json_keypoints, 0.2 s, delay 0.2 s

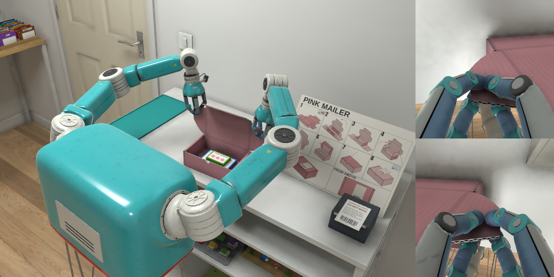R 591 -97 166, 1 17 -98, -61 -78 -14, 7, tips 0 -11 124, 10 0 124, 0 9 124, -9 0 124. L 557 185 166, -1 -18 -98, 78 -61 10, 1, tips 0 7 122, 7 0 123, 0 -8 123, -8 0 122. Base. Camera -468 -719 968, 64 53 -56, 64 -77 1
{"right": {"points": [589.3, -117.4, 284.2, 599.1, -86.2, 167.9, 582.6, -107.2, 164.0], "thumb": [0.0, -11.1, 124.1], "index": [10.2, 0.0, 124.4], "middle": [0.0, 9.3, 124.3], "ring": [-9.2, 0.0, 123.9]}, "left": {"points": [557.9, 206.0, 284.1, 564.9, 178.2, 167.1, 548.2, 191.3, 164.9], "thumb": [0.0, 7.1, 122.4], "index": [7.2, 0.0, 122.8], "middle": [0.0, -7.5, 123.1], "ring": [-8.0, 0.0, 122.2]}, "base": [0.0, 0.0, 0.000]}

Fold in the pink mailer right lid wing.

{"right": {"points": [589.5, -117.1, 284.3, 597.2, -88.6, 167.5, 585.0, -104.2, 164.6], "thumb": [0.0, 8.8, 112.5], "index": [-14.8, 0.0, 106.4], "middle": [0.0, -17.4, 105.9], "ring": [14.3, 0.0, 107.2]}, "left": {"points": [557.9, 206.1, 284.5, 564.3, 178.6, 167.5, 548.7, 190.9, 165.4], "thumb": [1.0, -5.9, 114.0], "index": [-15.7, -2.0, 106.8], "middle": [4.0, 16.5, 105.1], "ring": [13.2, -2.0, 106.3]}}
